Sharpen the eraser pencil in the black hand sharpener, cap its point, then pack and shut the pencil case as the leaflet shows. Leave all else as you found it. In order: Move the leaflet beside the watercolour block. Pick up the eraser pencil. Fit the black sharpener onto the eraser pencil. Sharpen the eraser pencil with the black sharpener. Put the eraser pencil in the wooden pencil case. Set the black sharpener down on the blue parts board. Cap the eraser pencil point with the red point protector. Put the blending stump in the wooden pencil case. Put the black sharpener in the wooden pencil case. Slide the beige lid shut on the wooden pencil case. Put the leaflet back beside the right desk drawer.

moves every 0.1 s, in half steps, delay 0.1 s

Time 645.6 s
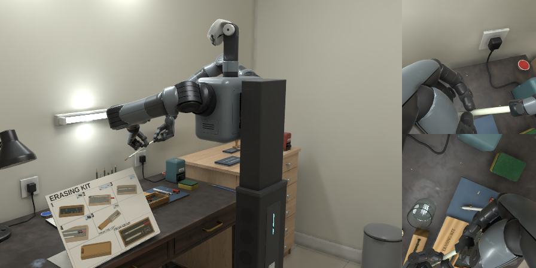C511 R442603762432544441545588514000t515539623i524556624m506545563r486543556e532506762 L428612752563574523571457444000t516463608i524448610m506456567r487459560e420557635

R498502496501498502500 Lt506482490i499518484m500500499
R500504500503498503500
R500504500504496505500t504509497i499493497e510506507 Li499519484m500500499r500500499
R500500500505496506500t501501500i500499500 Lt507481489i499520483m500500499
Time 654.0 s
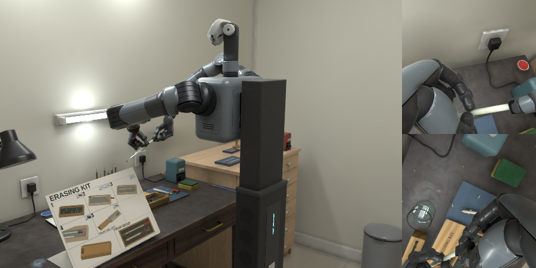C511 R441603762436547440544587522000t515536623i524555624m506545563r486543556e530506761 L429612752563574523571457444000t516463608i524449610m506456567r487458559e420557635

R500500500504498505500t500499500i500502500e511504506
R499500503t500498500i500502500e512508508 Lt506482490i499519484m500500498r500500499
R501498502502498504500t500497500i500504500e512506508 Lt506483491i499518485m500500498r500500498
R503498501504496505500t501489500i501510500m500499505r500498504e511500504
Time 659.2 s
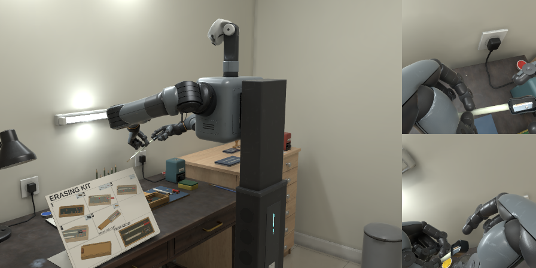C511 R442603763434547441441517579025t517518623i526575625m506544575r487540567e578576758 L429611752563574523571457443000t516463608i524448610m506455564r486457556e420557635

R493492494517510455500e458472528
R492490492547494457500e451462533
R495488494555490460500e447466528
R495490489553490467500e448472521
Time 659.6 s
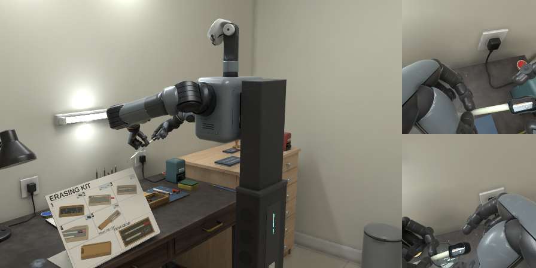C511 R441603764450574455454522586025t517518623i526575625m506544575r487540567e570573761 L429611752563574523571457443000t516463608i524448610m506455564r486457556e420557635

R495492489551492473500
R496494491550492480500 Lt507484492i499518484m500500499
R499496492550492484500
R500498489548494490500
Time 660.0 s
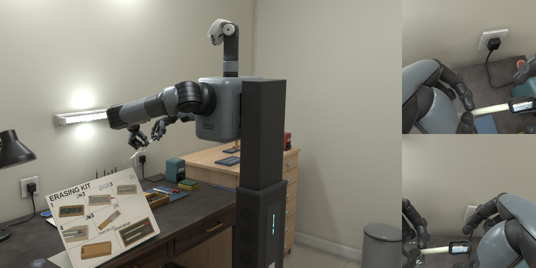C511 R441602763467593486451496587025t517518623i526575625m506544575r487540567e560568765 L429611752563574523571457443000t517463608i524448610m506455563r486457556e420557635

R500498489545494498500
R499498494533494501500
R500500496515496500500
hold
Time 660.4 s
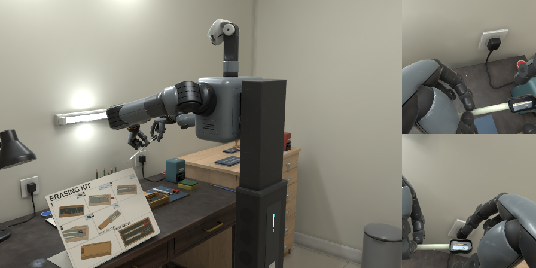C511 R441601762470595512447473581025t517518623i526575625m506544575r487540567e556569764 L429611752563574523571457443000t517463608i524448610m506455563r486457556e420557635

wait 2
R500500500
Rt500503500i500498500
R495496498502502490500t500506500i499493500
R491492495503502483500i500496500
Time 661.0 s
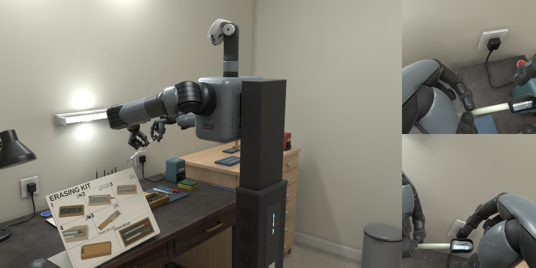C511 R441602762471595512447473580023t517520623i526574625m506544575r487540567e556569764 L429611752563574523571457443000t517463608i524448610m506455563r486457556e420557635

R492494497503500488500t500504500i500496500
Rt500503500i500496500
Rt500503500
Rt500503500i500496500
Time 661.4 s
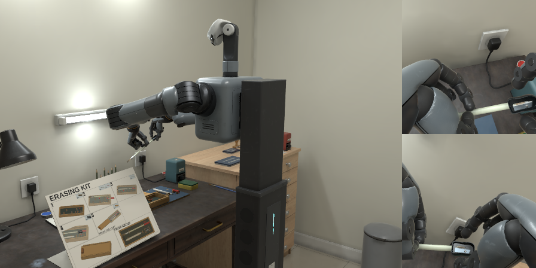C511 R440601762478597514445476580014t517525623i525568625m506544575r487540567e551568764 L429612752563574523571457443000t517463608i524448610m506455563r486457556e420557635

R502498499t500504500i500496500
Ri500496500
Rt500504500i500496500
Rt500504500i500496500
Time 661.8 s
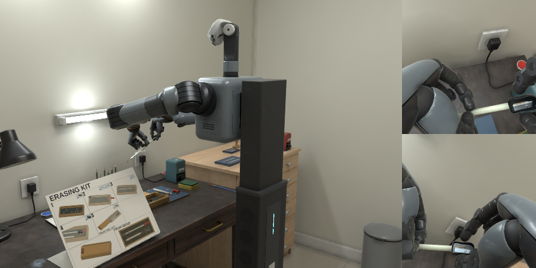C511 R440600762478596514445476580008t517529623i525563625m506544575r487540567e551568764 L429611752563574523571457443000t517463608i524448610m506455563r486457556e420557635

Rt500504500i500496500
Rt500504500i500496500
Rt500502499i500498499
Rt501508497i500492497m500500498r500500498
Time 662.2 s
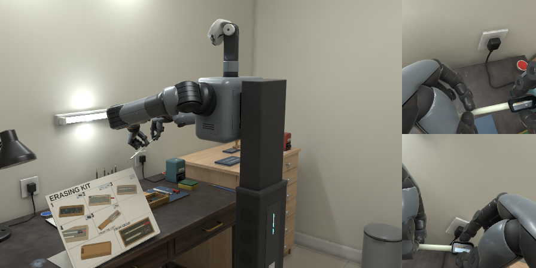C511 R440600762478596514445476580003t517532624i525560625m506544575r487540567e551568764 L429611752563574523571457443000t517463608i524448610m506455563r486457556e420557635

Rt501514496i499487495m500500497r500500497
Rt502514496i499486495m500500497r500500497
Rt502514496m500500497r500500497
Ri499486495m500500497r500500497
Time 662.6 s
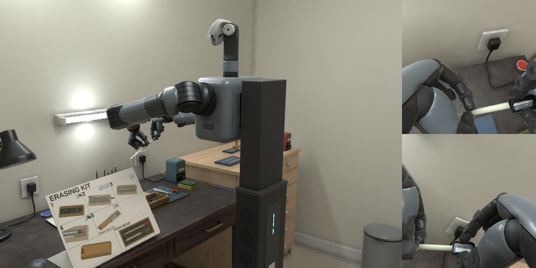C511 R440600762478596514445476580001t516533623i525559624m506544572r487540564e551568764 L429611752563574523571457443000t517463608i524448610m506455563r486457556e420557635

Rm500500497r500500497
Rm500500497r500500497
hold
R503498503m500500497r500501497
R507494506
